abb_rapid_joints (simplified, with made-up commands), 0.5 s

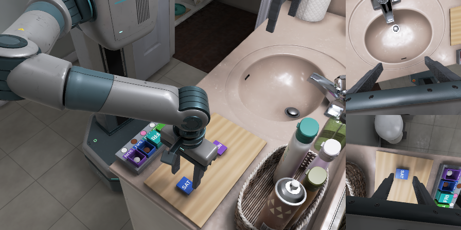R joints 111 40 -119 92 -74 75 -50, 652 -283 65, -1 0 -100, -100 -9 1, 57. L joints 114 49 -91 106 110 -102 58, 550 282 243, 0 0 -100, 0 -100 0, 128. Torso joints 584. Camera 899 -579 726, -47 48 -74, 71 70 0
T_ROB_R: MoveAbsJ [110.9,40.3,-119.4,92.0,-73.7,74.7,-49.8], v10, fine, tool0;
T_ROB_R: g_MoveTo 57.0;
T_ROB_L: MoveAbsJ [114.3,49.4,-91.3,105.8,109.9,-102.0,58.3], v10, fine, tool0;
T_ROB_L: g_MoveTo 128.0;
Set_torso [584.3];

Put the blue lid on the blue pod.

T_ROB_R: MoveAbsJ [109.6,40.1,-119.6,91.6,-75.1,73.3,-49.7], v40, fine, tool0;
